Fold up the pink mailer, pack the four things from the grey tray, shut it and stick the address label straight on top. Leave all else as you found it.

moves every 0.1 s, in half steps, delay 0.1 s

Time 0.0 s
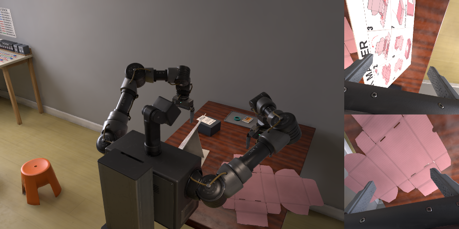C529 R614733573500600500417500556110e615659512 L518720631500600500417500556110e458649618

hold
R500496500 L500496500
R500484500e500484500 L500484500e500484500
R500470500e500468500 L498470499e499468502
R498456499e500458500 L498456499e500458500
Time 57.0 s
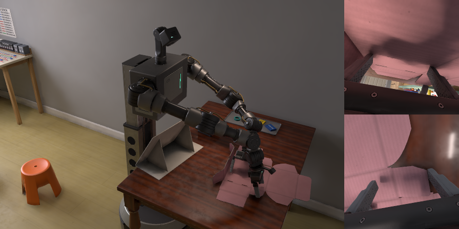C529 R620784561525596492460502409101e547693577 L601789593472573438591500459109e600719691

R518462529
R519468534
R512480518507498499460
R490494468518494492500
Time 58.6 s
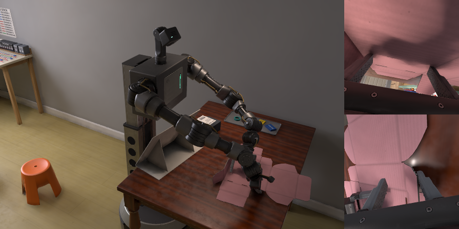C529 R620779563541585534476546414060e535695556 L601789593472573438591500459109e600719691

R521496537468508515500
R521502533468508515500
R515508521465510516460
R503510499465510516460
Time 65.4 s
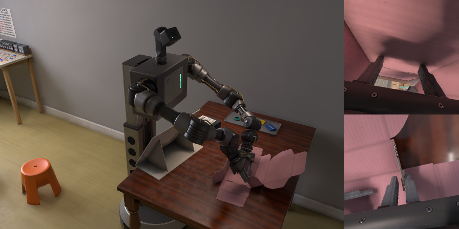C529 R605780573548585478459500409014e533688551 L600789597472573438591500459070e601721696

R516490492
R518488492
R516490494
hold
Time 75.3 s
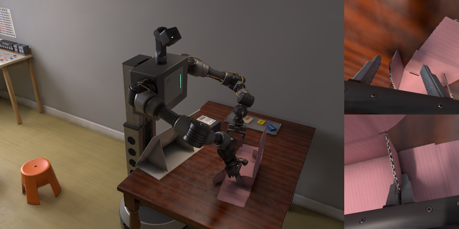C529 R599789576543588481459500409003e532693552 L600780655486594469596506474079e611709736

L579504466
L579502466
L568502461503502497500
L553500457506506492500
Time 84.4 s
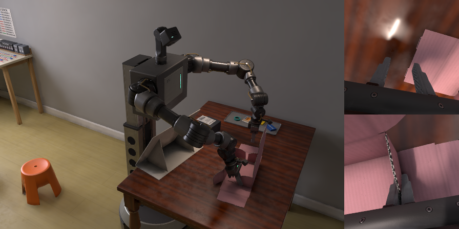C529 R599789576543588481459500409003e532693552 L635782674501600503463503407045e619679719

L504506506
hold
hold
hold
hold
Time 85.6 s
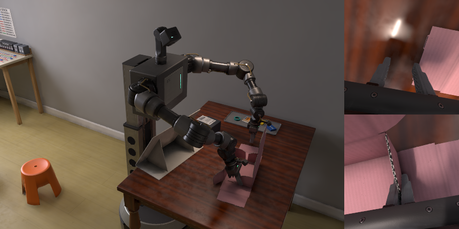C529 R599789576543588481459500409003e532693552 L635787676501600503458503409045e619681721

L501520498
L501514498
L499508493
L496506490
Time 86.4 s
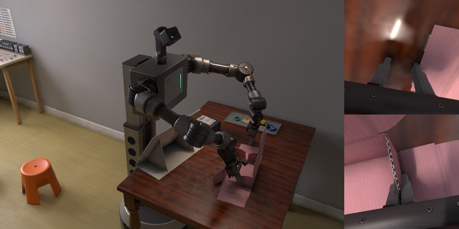C529 R599789576543588481459500409003e532693552 L634791675501600503459504409043e618685719

L498496490
L496484490500498500500
L495468485
L495458481497500501500
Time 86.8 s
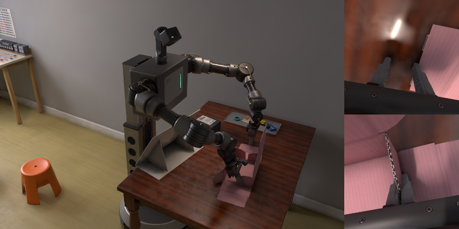C529 R599789576543588481459500409003e532693552 L634789675502600504459505409043e618684718

L494456474
L490458466495500502500
L489472465484500508500
L489488465470500514500
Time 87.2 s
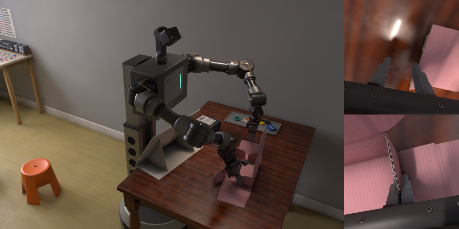C529 R599789575542588481459500409003e532693552 L632780672501600504460504409043e619678718

L490500468465500516500
L489508465463500515500
L486516462463500515500
L486516462463500515500
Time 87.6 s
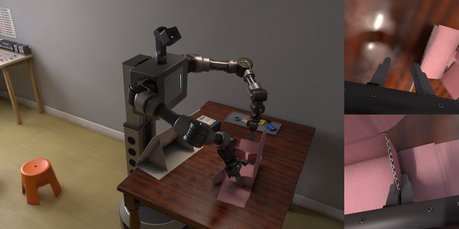C529 R599789575542588481459500409003e532693552 L630779666491598481460480411044e619680729

L485516463463500515500
L487516464465500516500
L486514462465500516500
L485512459466500514500
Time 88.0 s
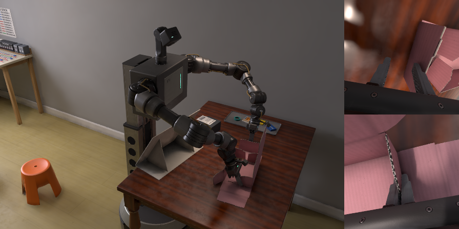C529 R599789575542588481459500409003e532693552 L626782658480588457464453420044e617689737

L486510462466500514500
L488510467468500515500
L493506480479500509500
hold
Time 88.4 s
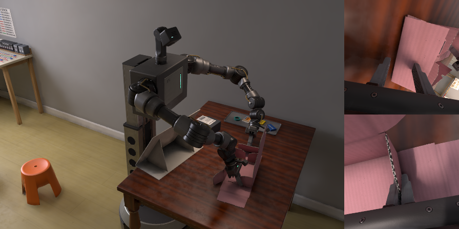C529 R599789575542588481459500409003e532693552 L623784651471572437471431434044e614699740

hold
hold
L492506477493500497500
L483506458487500495500
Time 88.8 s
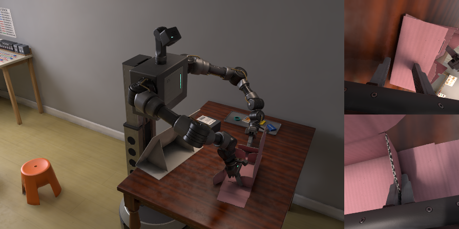C529 R599789575542588481459500409003e532693552 L623784650470569434472428437044e614700741

L484486465486500496500
L492460477488500497500
L492454477493500495500
L489458469499500491500
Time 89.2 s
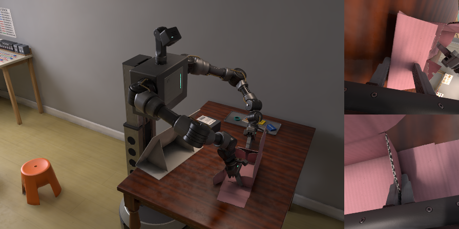C529 R599789575542588481459500409003e532693552 L620780644473564428469423444045e613702742

L485468459508500486500
L482478449518498484500
L483492447525496480500
L487504453529496477500
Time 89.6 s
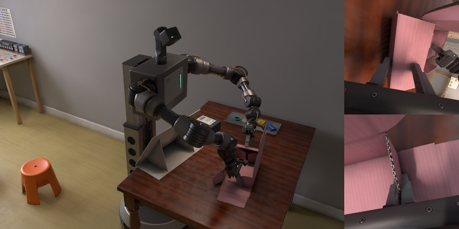C529 R599789575542588481459500409003e532693552 L617773636480570432463430439045e615697738

L495510465529494477500
L501512477529494477500
L505516487531492476500
L506518492531492476500
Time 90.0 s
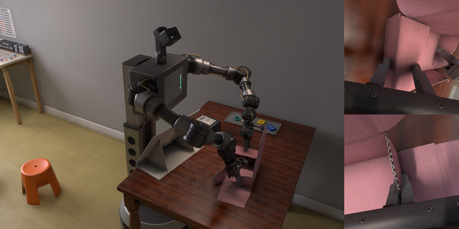C529 R599789575542588481459500409003e532693552 L614774629495585447456451425045e617692723

L507518494531492476500
L512524498531490476500
L514530502533488477500e484486402
L518542503533488477500
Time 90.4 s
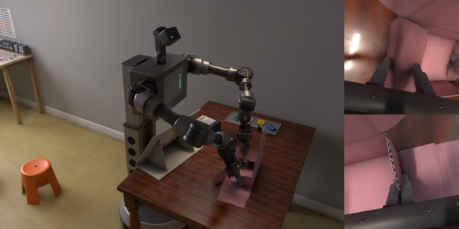C529 R599789575542588481459500409003e532693552 L614775626513593466454475415046e616687706

L532552507528488475500
L545564512520490473471
R510508498 L510508498499500502500
R510508496 L506510496500500506500
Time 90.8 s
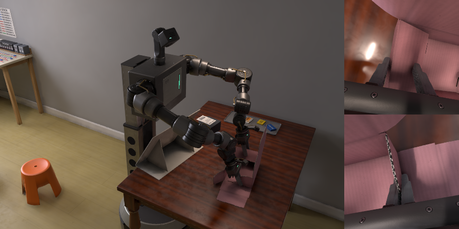C529 R598789575543588481459500409003e533694552 L615774626528593478456492410046e614684694

L506508496500500504500
L504510495504500500503
hold
hold
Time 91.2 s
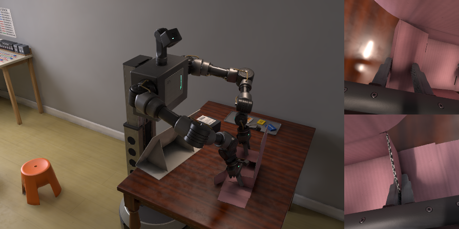C529 R600789575542589481459500409003e532694551 L616774625525594476457489411040e614684695

hold
L502506501503500499500
hold
hold
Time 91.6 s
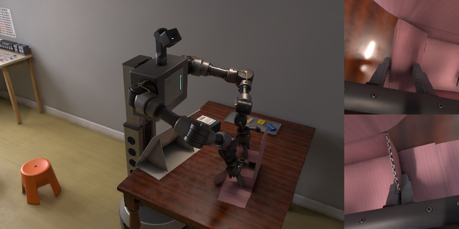C529 R600789575542589481459500409003e532694552 L616775625526594478456491411045e614685694

hold
hold
hold
R500512500 L502506501
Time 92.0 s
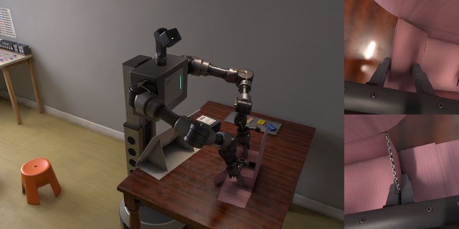C529 R600789575542589481459500409003e532694552 L616775625526594478456491410045e614684694

R500516500 L502512501
R500520500 L504516502
R500522500 L504516502
L505514504
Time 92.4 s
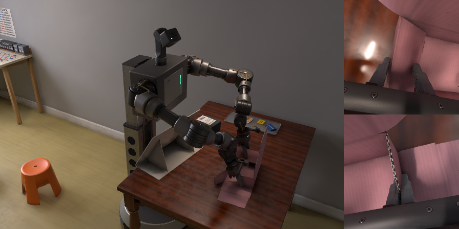C529 R600789575542588481459500409003e532694552 L616777626526594478456491410045e614686694

L506510507
L508506508
L509506510
R499522502 L512508514
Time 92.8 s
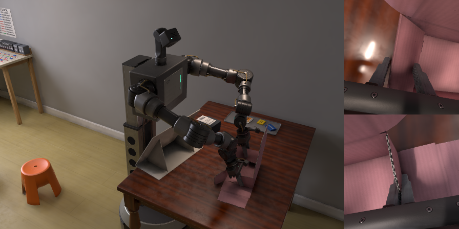C529 R600789575542588481459500409003e532694552 L616778627526594477456490411046e614687696

L512510514
hold
L509512510
L508512508
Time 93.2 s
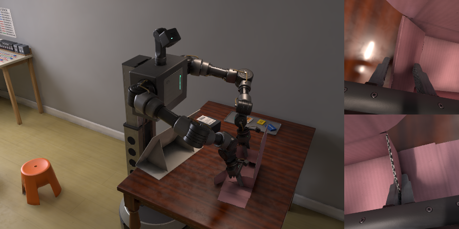C529 R600789575542588481459500409003e533694552 L616777628525594476456489411047e615687697

L506514502
L504514500
L502514494
L501512492
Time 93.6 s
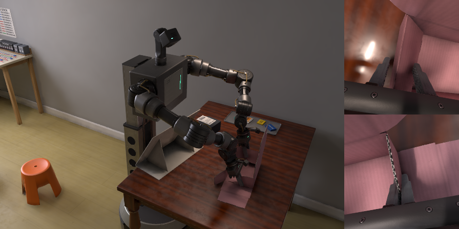C529 R600789575542588480459500409003e533694552 L617779628526594477456490411046e614687697

L499510491
hold
hold
hold
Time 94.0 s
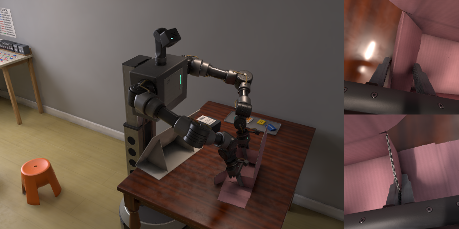C529 R600789575542588480459500409003e533694552 L616780626526594478456491410046e613688695

L517508496506498496500
L528512494510498491500
L532514496509498489500
L532516500506496490471
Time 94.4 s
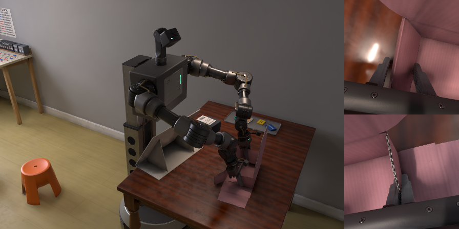C529 R600789575542588480458500409003e533694552 L619781626530594482457497410046e612689692

L529518503502498490500
L526516504498498490500
L519514506
L513508510502500496471
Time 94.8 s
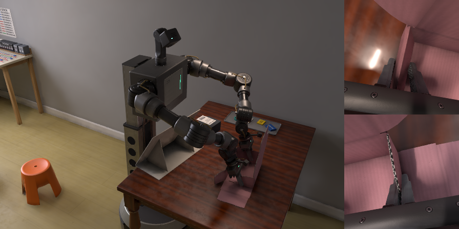C529 R600789575542589480458500409003e533694552 L623784625536592483458499409029e611690690

R497522497
hold
hold
hold
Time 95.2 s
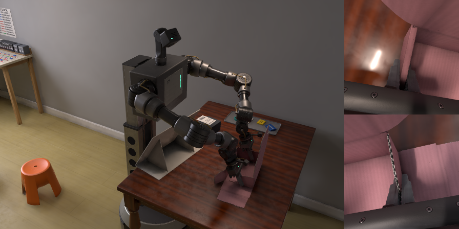C529 R600789575542588480458500409003e533694552 L624784627537591483457500410008e611691691

hold
hold
hold
hold
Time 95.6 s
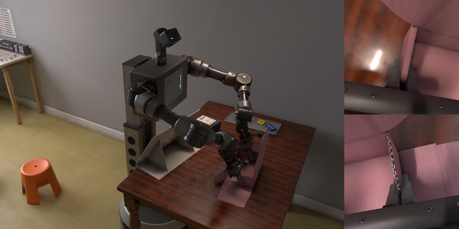C529 R600789575542588480458500409003e533694552 L624785627537591483457500410008e611691691

hold
L505514498500498500509
L505524498
L505530498500498500509
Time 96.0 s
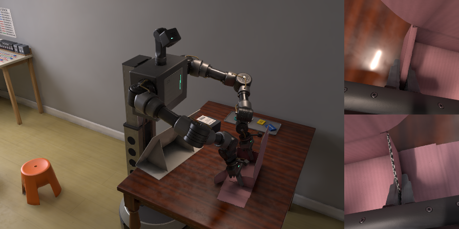C529 R600789575542588480458500409003e533694552 L625785627537591483457500410009e611691691

L504530500501498503509
L503528499502498501500
L504530500
L505532498
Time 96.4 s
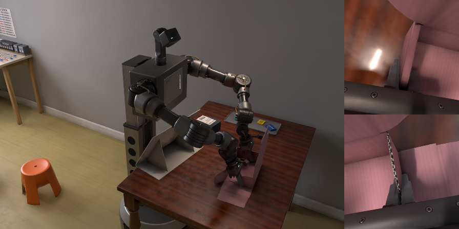C529 R600789575542588480458500409003e533694552 L625787627536592483458500409009e611693690

L505534498
L507534499498500495509
L507538499
L508538497
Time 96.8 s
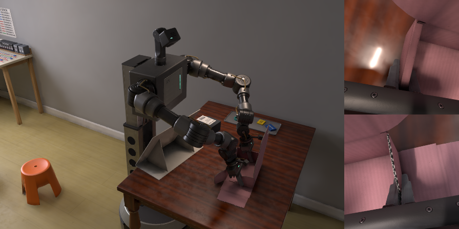C529 R600789575542588480458500409003e533694552 L624789627533593484458500409010e611694690

L508540497
L510542498
L510544498
hold
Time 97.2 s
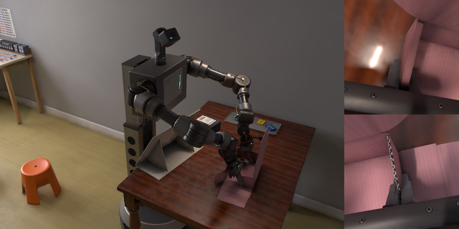C529 R600789575542588480458500409003e533694553 L624789627532594485458500409010e610694690

hold
hold
hold
hold
